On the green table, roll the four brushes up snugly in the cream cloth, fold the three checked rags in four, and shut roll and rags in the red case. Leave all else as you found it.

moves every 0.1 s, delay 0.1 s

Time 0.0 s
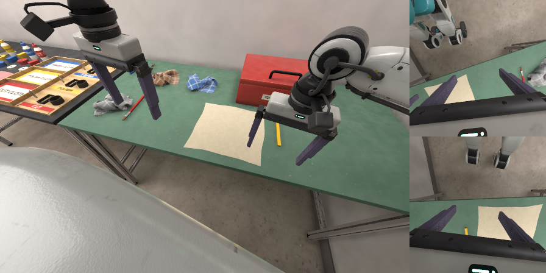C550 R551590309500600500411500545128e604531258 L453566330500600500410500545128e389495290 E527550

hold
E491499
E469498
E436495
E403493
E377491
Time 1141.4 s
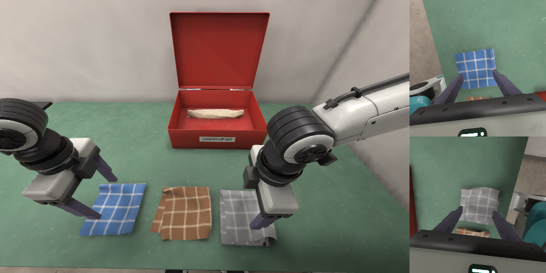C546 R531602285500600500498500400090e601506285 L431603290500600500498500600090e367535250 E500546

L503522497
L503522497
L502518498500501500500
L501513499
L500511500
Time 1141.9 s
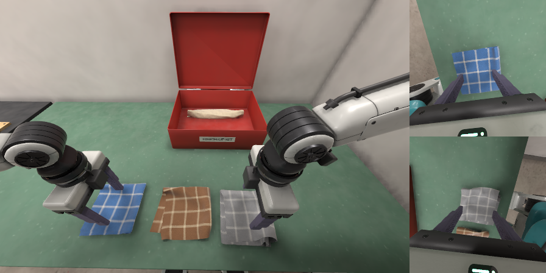C546 R531602285500600500498500400090e601506285 L432613289500600499499501600087e367538252 E500546

L500510500
L500507500
hold
hold
hold
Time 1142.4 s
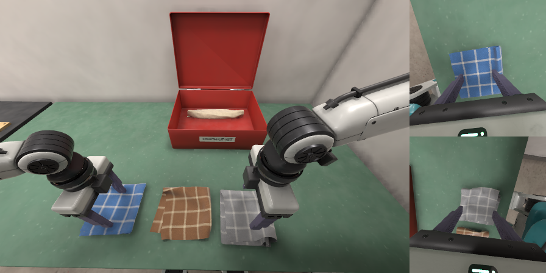C546 R531602285500600500498500400090e601506285 L432618289500600499499501600087e368539252 E500546

L500500500
L500502500
L500503500
L500504500
L500504500500500501497
L500504500500500501508
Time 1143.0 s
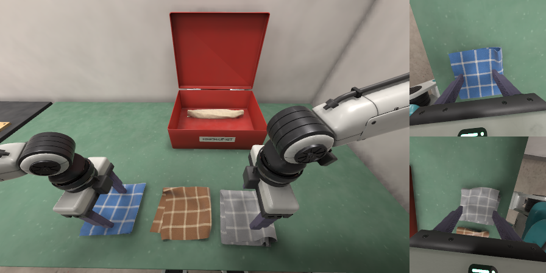C546 R531602285500600500498500400090e601506285 L432619289500600499499501600087e368540252 E500546

L500505500500500500492
L499504500
hold
hold
L500503499
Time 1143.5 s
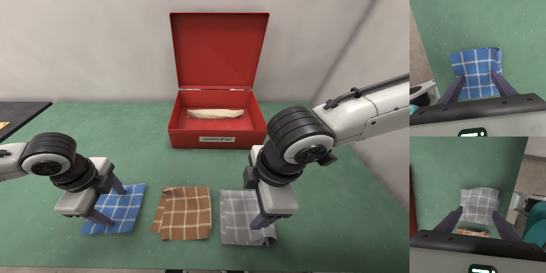C546 R531603285500600500498500400090e601506285 L432619289500600499499501600080e368540253 E500546

hold
L499504500500500500497
hold
hold
hold
L500504500500500500494
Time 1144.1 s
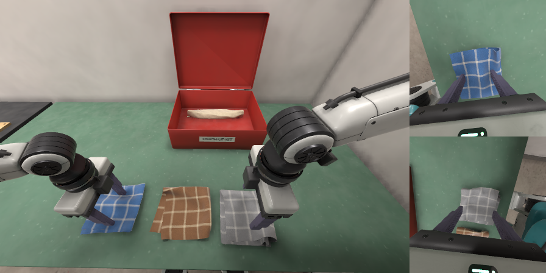C546 R531602285500600500498500400090e601506285 L432619289500600499499501600077e368540253 E500546

hold
hold
hold
L499504500500500500496
hold
hold
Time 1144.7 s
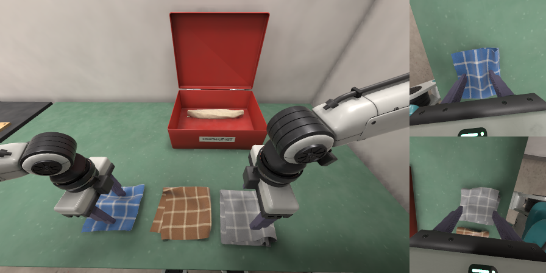C546 R531602285500600500498500400090e601506285 L432619289500600499499501600068e368540253 E500546

hold
L500504499500499500494
hold
hold
hold
L499504500500500500496
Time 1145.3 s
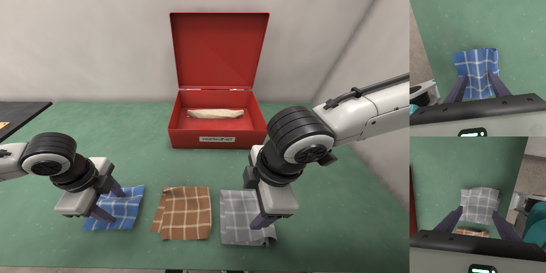C546 R531602285500600500498500400090e601506285 L432619289500600499499501600062e368540253 E500546

hold
hold
hold
L499504500500500500495
hold
hold
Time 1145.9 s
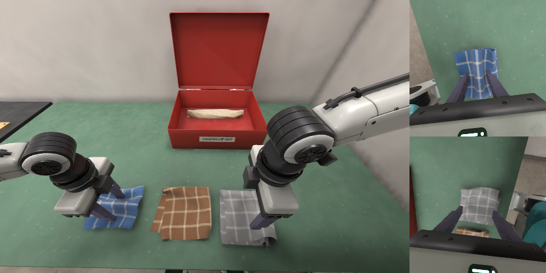C546 R531602285500600500498500400090e601506285 L432619289500600499499501600054e368540253 E500546

hold
L500503500501500500495
hold
L499504500500500500500
hold
L500504500500500500495
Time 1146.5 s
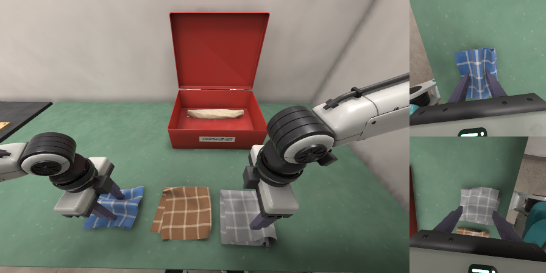C546 R531602285500600500498500400090e601506285 L432619289500600499499501600049e368540253 E500546

hold
hold
hold
L499504500500500500495
hold
hold
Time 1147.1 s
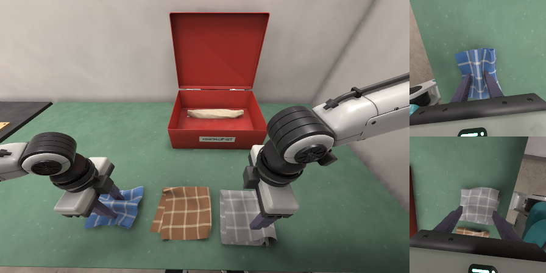C546 R531602285500600500498500400090e601506285 L432619289500600499499501600040e368540253 E500546

hold
L500504500501500500495
hold
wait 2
L499504500500500500495
hold
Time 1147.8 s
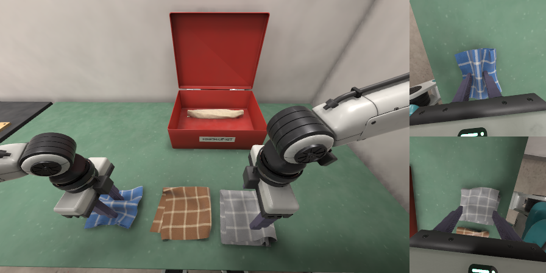C546 R531602285500600500498500400090e601506285 L432619289500600499499501600036e368540253 E500546

hold
hold
L499504501501500500494
hold
hold
hold
